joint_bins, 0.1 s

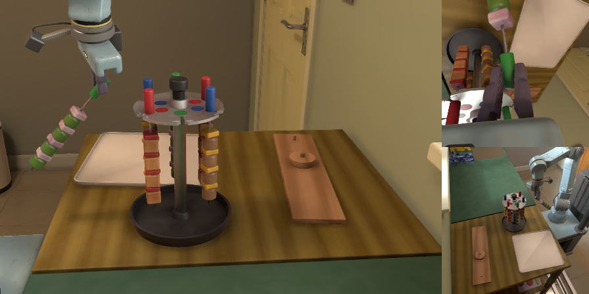R joints -60 -13 -40 106 -23 96 -33, 351 91 261, -2 26 -97, -39 89 24, 14. Torso joints 509. Base. Camera 471 -729 510, 11 90 -42, 99 -11 2

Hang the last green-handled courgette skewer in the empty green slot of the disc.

129 123 119 126 127 123 112 0 128 128 128 128
